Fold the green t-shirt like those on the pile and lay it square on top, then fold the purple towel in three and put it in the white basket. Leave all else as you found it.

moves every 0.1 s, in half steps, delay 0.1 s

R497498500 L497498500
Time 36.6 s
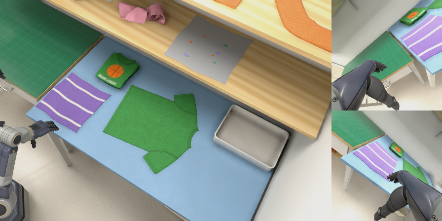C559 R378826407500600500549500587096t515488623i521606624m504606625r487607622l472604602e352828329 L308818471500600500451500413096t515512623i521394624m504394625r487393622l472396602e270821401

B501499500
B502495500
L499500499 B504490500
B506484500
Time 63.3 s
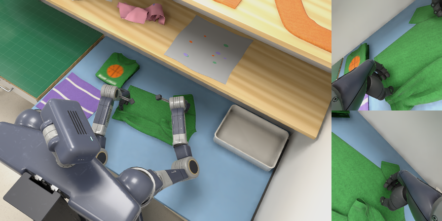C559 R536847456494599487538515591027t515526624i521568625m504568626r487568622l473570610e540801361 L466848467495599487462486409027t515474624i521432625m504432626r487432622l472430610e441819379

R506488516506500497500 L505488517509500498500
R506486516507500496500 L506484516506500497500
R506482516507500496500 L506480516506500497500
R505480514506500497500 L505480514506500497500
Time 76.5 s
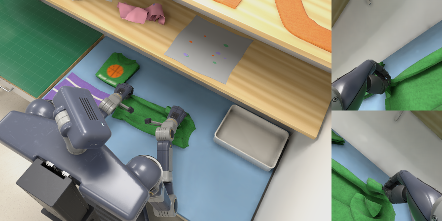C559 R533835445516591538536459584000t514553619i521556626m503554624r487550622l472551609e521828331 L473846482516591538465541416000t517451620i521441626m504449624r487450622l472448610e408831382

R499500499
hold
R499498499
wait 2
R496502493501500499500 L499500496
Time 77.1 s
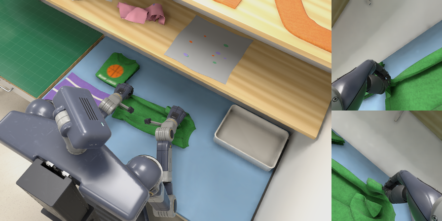C559 R533835445516591538536458584000t514553619i521556626m503554624r487550622l472551609e520828330 L473846482516591538465541416000t517451620i521441626m504449624r487450622l472448610e408831382

R494504487503500497500 L497502494501500499500
R492508480504500499500e462508476 L496502493503500497500
R490506480506500497500e464506473 L496502493504500499500
R491504481507500496500e484500471 L496502493504500499500
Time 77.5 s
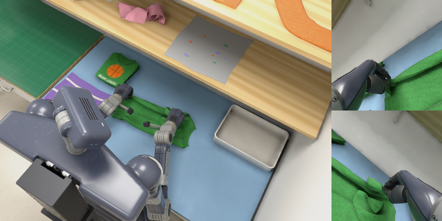C559 R532836442517590541535456583000t514553619i521556626m503554624r487550622l472551609e514829327 L472846481517590540465543417000t517451620i521441626m504449624r487450622l472448610e405831382

R490508480506500497500e509492465 L498502491504500499500
R490512477504500499500e526486463 L498502491504500499500
R488514475504498499500e534484463 L498504491503500497500
R488516475e533484468 L496504490503500497500
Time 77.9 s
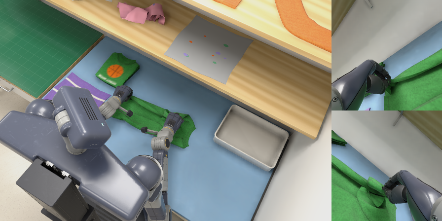C559 R530838438519587545534451581000t514553619i521556626m503554624r487550622l472551609e515828319 L472847480517589542466546418000t517451620i521441626m504449624r487450622l472448610e399831384

R490518477501500499500e528484472 L495502491504500499500t503476486m501507497
R490516480e525484477 L496502493504500499500i499524490r500501500
R491516481e522486480 L496504493503500497500
R492514483e519488482 Lt503476486l500501500
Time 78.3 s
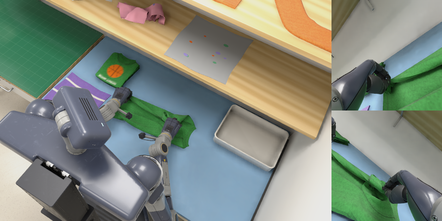C559 R528842434520587546533450580000t514553619i521556626m503554624r487550622l472551609e522824313 L472848479519587545466548419000t517451620i520441626m505450624r487451622l472448610e394830385

R492512485500500500500e516490488 L496502496503500500500i500525489
R495506491e510494493
R499502496 Lt503475485m500507496
hold
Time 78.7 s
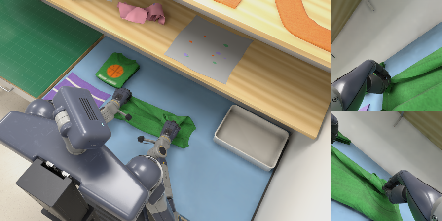C559 R527844431520587546533450580000t514553619i521556626m503554624r487550622l472551609e525822310 L471848478519587546466550420000t518451621i522441626m505452623r487451622l472449610e391830386

hold
hold
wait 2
R501498501t506519488i499479490m501493496l500501500 L500498500499500499500t502478487i498524490m499500500
R501496504499500501500t504506496i499489494m501499498r500506500l499506501e512500510 L501496501t500491495i498514494m499493502r500494501l499495500
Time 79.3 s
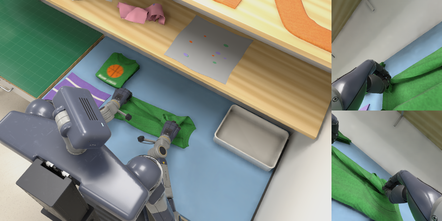C559 R527844431520587546533450580000t514553619i521556626m503554624r487550622l472551609e525822310 L471848478519587546466549420000t517450620i522441626m505455621r487451622l472449610e391830386

R501496504497500503500t502485503i500504499m500508500r500510500l499513501e521496514 L501496501497500500500t499512503i500500498m499485504r500490500l499487500
R500496503496500501500t502474506i501512500m500509501r500513500l500515500e518496514 L500496500496500501500t499524505i501492499m499482504r500486500l500480500
R500498500494500503500t502471507i500513501m500510502r500508499 L500496500494500503500t499527505i501492499r501490499l501486500
R500498500494500503500t501482503i500508500m501508501r500509500l501507499 L500498500493500504500m500490501r500491500
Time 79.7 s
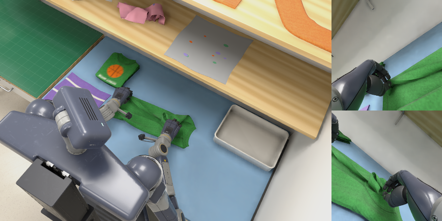C559 R528844433518588543534453581012t515535623i521563625m503562624r487561622l472565610e528821312 L471848479519588543466547418011t515465624i521437625m503440624r487439622l472433610e393830385

R501498499493502504500t500495501i500502500 L499498499493500504500t500505500i500498500r500494500
R497498497491500505500t500500499m500502500 L497498497490500504500
R497498494490500504500 L493500493487500506500
R496498493487500504500t500501500 L494500487484500506500
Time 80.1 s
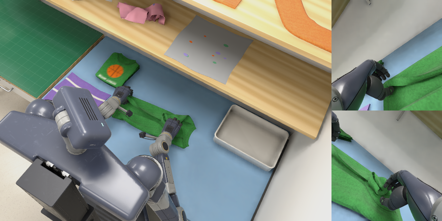C559 R528844432515591538536459584027t515526624i521568626m504568625r487568622l472570609e529822315 L471848478516592537465540415027t515475624i521432625m504433625r488432622l472430610e399831384

R495500491486500505500 L494500484484500506500
R495500488487500506500 L492500483483500508500
R495498488487500506500e494506514 L492500483484500506500
R493498490488500505500e485510513 L492498483487500506500
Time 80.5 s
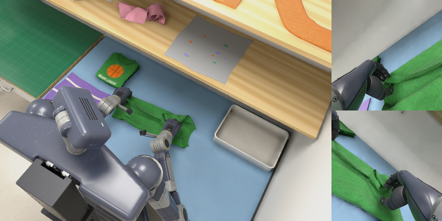C559 R527844430512595528537470588027t515526625i521568626m504568625r487568622l472570609e531822318 L470848474511596524463527411027t515474624i521433625m504432625r488432622l472430610e405831382

R493496490490500504500e488508511 L491498484488500505500
R495492488490500504500 L491496481490500504500
R496490490491500502500 L491494481491500502500
R495488491491500502500 L491494481493500504500
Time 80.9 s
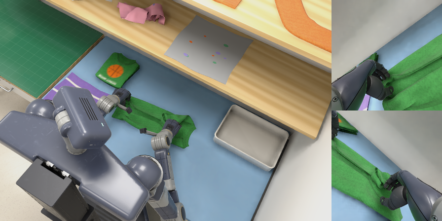C559 R526843427508598520538478590027t515526625i521568626m504568625r487568622l472570609e529823320 L468848470508598516462518409027t515474624i521433625m504432625r488432622l472430610e408831382

R497486494493500504500 L492492483493500504500
R499486496493500504500 L495488486494500503500e520498492
R502482496491500502500 L495484486494500503500
R503476497491500502500 L496478484494500503500
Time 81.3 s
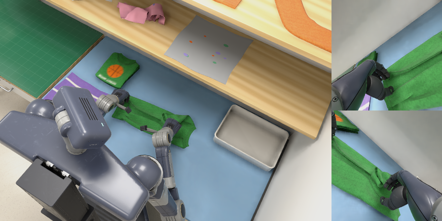C559 R525840426506599514538485591027t515526625i521568626m504568625r487568622l472570609e528824323 L467846467505599511462513408027t515474624i521433625m504432625r488432622l472430610e410831381

R504472496494500503500 L495472488494500503500
R504470496494500503500 L496468487494500503500
R504466496494500503500 L496462487
R504466496494500503500 L499462490497500500500
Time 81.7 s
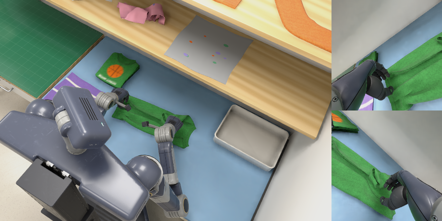C559 R527834426504600509539490592027t515526625i521568626m504568625r487568622l472570609e532823329 L466840464504600507462508408027t515474624i521433625m504432625r488432622l472430610e417830380

R503478497 L499476493
hold
hold
L497500500
Rt500496500i500503500m500504500r500504500l500504500
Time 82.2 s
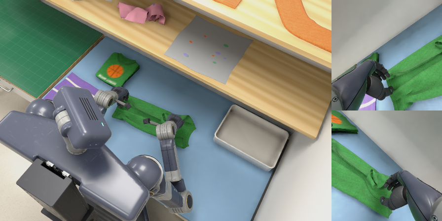C559 R527831425503600507539492592027t515526625i521568626m504568625r487568622l472570609e536821333 L466835463504600506462507408027t515474624i521433625m504432625r488432622l472430610e422829379

R500502506t500493500i500507500m500507500r500507500l500507500
R501506516499500501500i500506500
R502510520496500501500
R503512521
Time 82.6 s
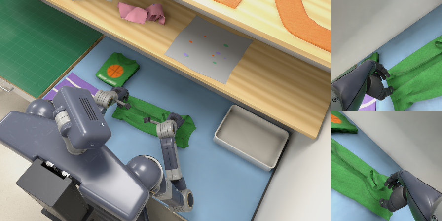C559 R527832427502600506539494592039t515520625i521574626m504574625r487575622l472577609e536821334 L466835463504600506462507408027t515474624i521433625m504432625r488432622l472430610e423829379

R503516524497500500500
R502518523
R502520520499500501500
R503520519497500503500
